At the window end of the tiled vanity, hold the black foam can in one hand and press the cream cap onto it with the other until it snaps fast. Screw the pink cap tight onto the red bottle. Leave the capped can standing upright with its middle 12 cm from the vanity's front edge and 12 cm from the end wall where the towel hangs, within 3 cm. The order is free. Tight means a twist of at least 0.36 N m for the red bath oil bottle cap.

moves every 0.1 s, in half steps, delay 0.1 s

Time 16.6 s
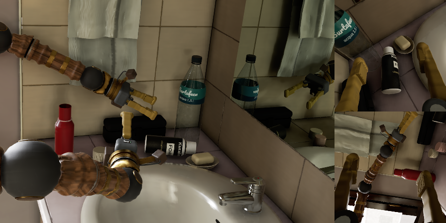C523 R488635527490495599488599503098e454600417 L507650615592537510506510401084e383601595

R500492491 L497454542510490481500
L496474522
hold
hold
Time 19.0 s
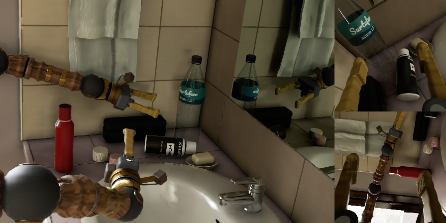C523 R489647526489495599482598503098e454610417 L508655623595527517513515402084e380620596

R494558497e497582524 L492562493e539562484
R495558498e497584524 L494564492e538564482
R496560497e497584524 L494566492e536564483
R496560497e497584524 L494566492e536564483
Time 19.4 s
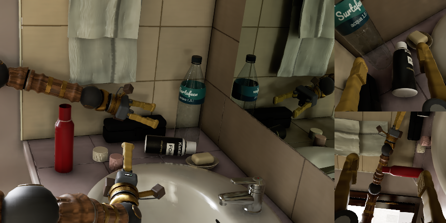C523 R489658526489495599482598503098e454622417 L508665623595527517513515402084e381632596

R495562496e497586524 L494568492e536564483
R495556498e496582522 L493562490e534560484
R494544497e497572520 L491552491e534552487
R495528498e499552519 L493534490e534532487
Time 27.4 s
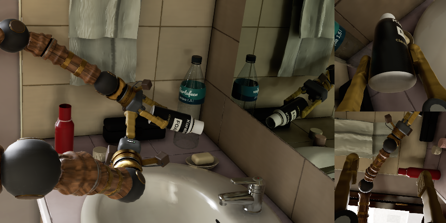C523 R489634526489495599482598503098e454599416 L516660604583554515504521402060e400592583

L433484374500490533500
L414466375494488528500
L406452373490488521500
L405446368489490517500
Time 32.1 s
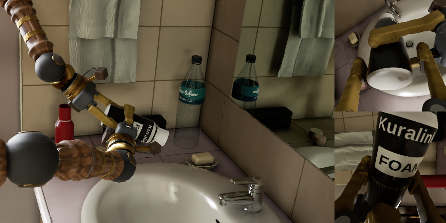C523 R487633545495493600466594505057e450603431 L484633540579560509506507400085e388555574

R487506499500502486500 L453444516496496505500e463474495
R482516505501504468500 L475442538491494508500e465470490
R474530512500506445500 L504444564488492510500e480466477
R468544521500508423500 L530454590487492513500e501470468
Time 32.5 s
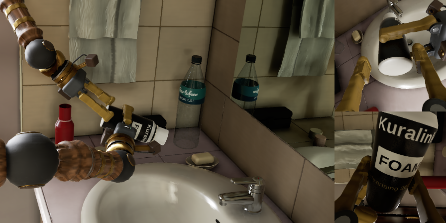C523 R486634545496494600472596505057e450604431 L478625542578562509507505400072e378551575

R462554527500508405500 L541470611490494514500e523482469
R456562528500508393500 L536496625496498512500e535506487
R453564530500510386500 L518524631505504511500e539532515
R451566532499510384500 L500554636513510508500e535556539
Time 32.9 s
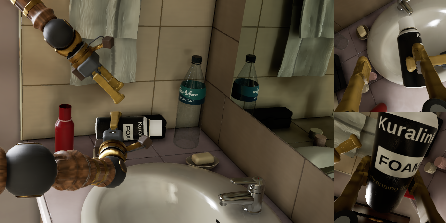C523 R482642550497495600519598505057e449610433 L483620558573568507510500401072e374546573

R451566532498510382500 L484576637520514509500e530574554
R451566532498508382500 L471594631522516507500e526584559
R451566532498506382500 L463602619520514509500e524588559
R452562529497506390500 L453614604513510508500
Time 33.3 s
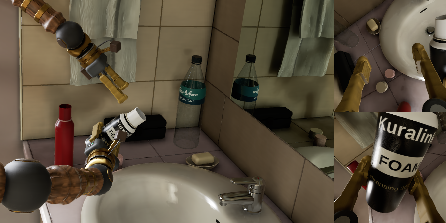C523 R475653556499498600574567502057e446620437 L484630580570571508503507400072e373554580

R454556525497506400500 L446626585503504508500
R463542517497504418500 L436636567494500509500
R472530509498504442500 L432642554489496509500e524590537
R479516501499502465500 L430642543487494509500e521596536
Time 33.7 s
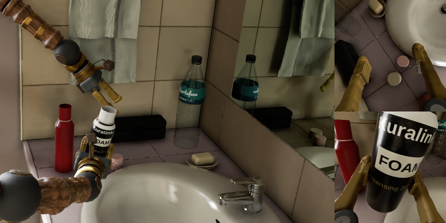C523 R469663561501499600599512499057e440630442 L476652597566575506499510400072e372569591

R484508498 L432638539487492509500e517602534
L438622533487492506500e511602531
L446600528490492507500e503598527
L460568519e503582519
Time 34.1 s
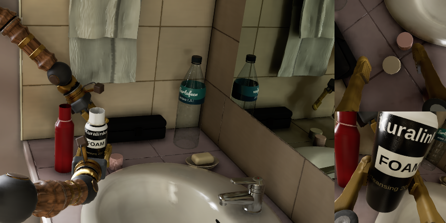C523 R468665563501499600600501499057e439632443 L467674604563578503502502400072e369584597

L472536509497496502500e508552509
Le520530501
hold
hold
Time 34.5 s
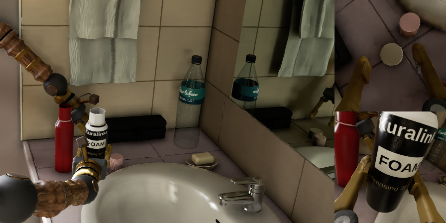C523 R468665562501499600600501499057e439632443 L464681606561579502504500400072e367589599

hold
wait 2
R484494494
R482494495
hold
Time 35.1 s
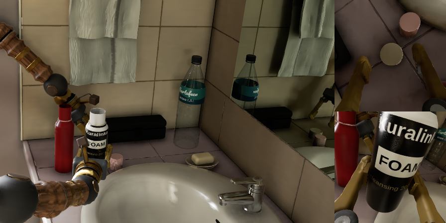C523 R468665562501499600600501499057e439632443 L464681606561579502504500400072e366590599

R485494495
hold
hold
L492500495
R487496494 L497510495
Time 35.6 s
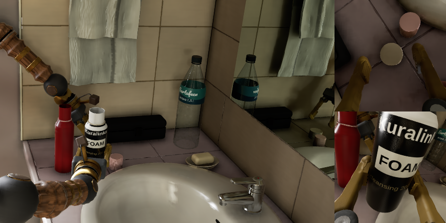C523 R468665562501499600600501499057e439632443 L464681606561579502504499400072e367590599

R487496494497500499500 L504526495502500499500
L515540493
R493500490497502499500 L519550492e560554490
R492500491497502499500 L516550492e554564491
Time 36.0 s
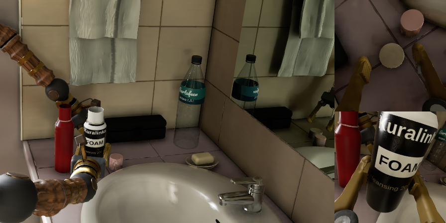C523 R467664563501500600600501499057e439631443 L467687607561579502504500400072e373592598

R488498493497502499500 L507540493501500497500e539562494
L503526493501500497471e532550494
L499512491
L497504492
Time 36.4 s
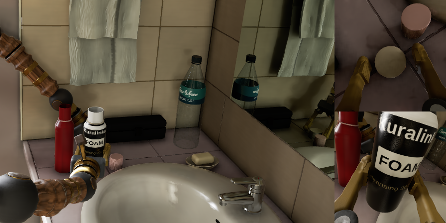C523 R467665563501502600600500499057e439631442 L469693607562578502503499400066e374598598

hold
L493496493502500499494
R493498493
hold
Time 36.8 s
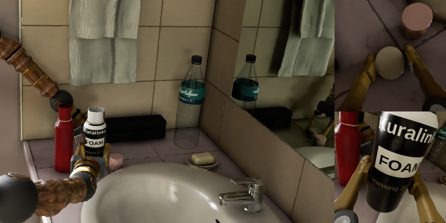C523 R467665563501502600600500499057e439631442 L469694607562578502503499400043e374600598

L492496491501498502490
hold
L493496490501500502504
L495496492502500499505
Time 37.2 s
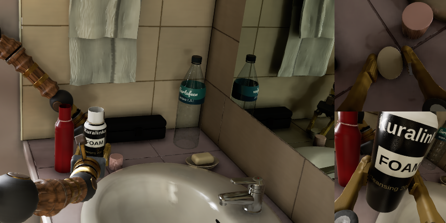C523 R467665563501502600600500499057e439631443 L469694607562579502504499400037e375600598

hold
hold
L492494491
hold
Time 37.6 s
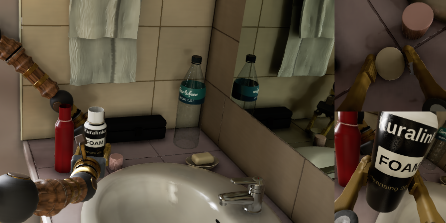C523 R467665563501502600600500499057e439631443 L469694607562578502504500400043e374600598

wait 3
R492498491 L493494490
R493498490
hold
R495498492 L493494490
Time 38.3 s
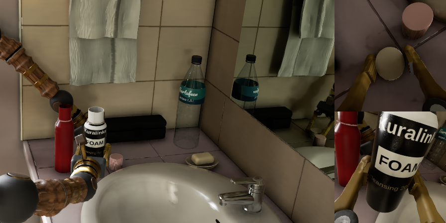C523 R467665563501502600600500499057e439631442 L469694607562578502504500400043e375600598

R493498493
hold
hold
L493486490
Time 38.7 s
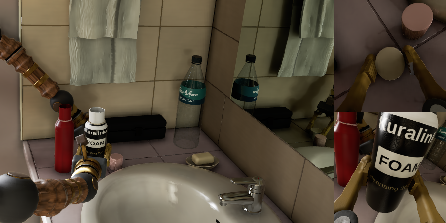C523 R468665562501502600600500499057e439631443 L469694607562578502503500400043e375600598

L493474490501498502500
L500452488503496505500
L510432486507494510500
L529408481511488517500
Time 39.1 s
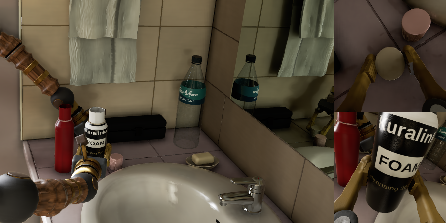C523 R468665563501502600600500499057e439631443 L470690607561579503504500400043e374598598

L541390476515480523500
L544372464517472527500
L534362454515468526500
L516354444510464522500
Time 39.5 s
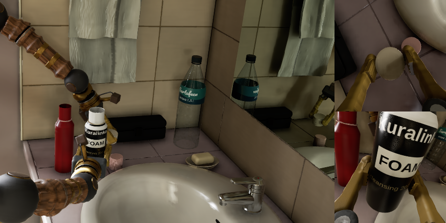C523 R468665563501501600600500499057e439631443 L478671602549586516516509402043e383581591

L500350438504464514500
L486350430498464508500
L475352425495464503500e514428452
L467356416491464501500e503436457
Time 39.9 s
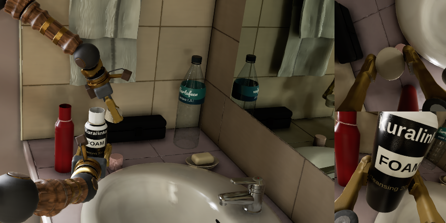C523 R468665562501501600600500499057e439631443 L478650593540588525532512406043e384569585

L461366411486466497500
L461384404485470495500
L465408401485476495500
L475444402488482496500
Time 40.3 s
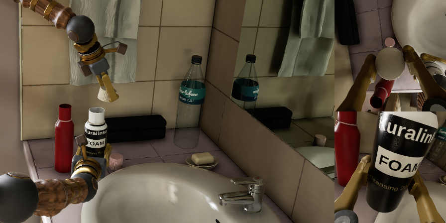C523 R468665563501502600600500499057e439631443 L473630579537589526549505413043e378557580

L484476405
L491502420494494499500
L495516437e557502470
L496518457
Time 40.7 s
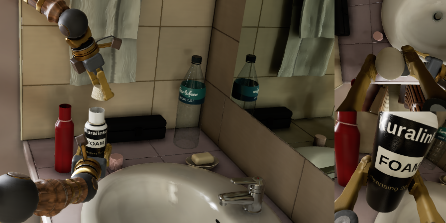C523 R468665562501502600600500499057e439631443 L471625565536590525554501416043e378550574

L497514473
hold
hold
L496500498
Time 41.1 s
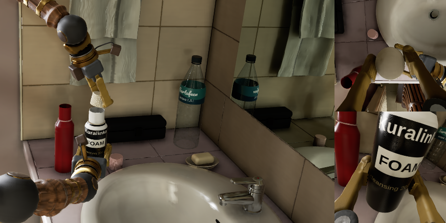C523 R468665562501502600600500499057e439631443 L471628560536590524555500416043e381550573

hold
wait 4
L494498502
hold
hold
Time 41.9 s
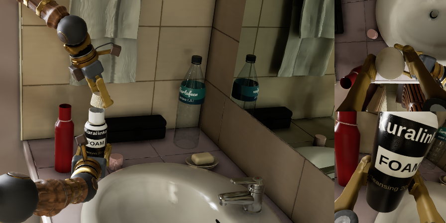C523 R468665562501502600600500499057e439631443 L471628560536590524555500416043e381550573

L493498500
hold
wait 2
L496506500
L497514502498500501500
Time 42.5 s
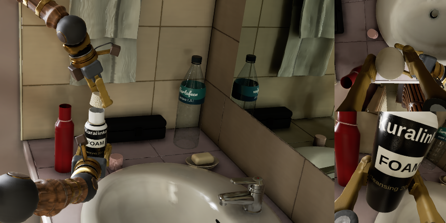C523 R468665562501502600600500499057e439631443 L471628561536590524555500416043e381550573

L494518502
L493514500
L488508496
L486502493502500499500
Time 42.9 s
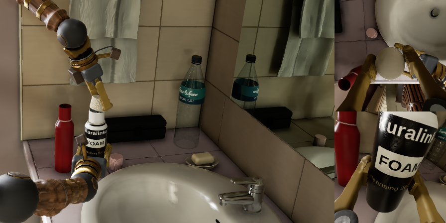C523 R468665563501502600600500499057e439631443 L471631561536591523554500416043e381550573

L487502494504500495500
L488502496508500490497
L492506498511500481500
L492508498517500475500
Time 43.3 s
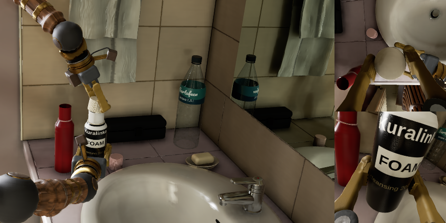C523 R468665562501501600600500499057e439631443 L470632560539589525554500416045e381550573

L494516499516500473500
L496522498514500477500
L496526498
L496526498505500492490
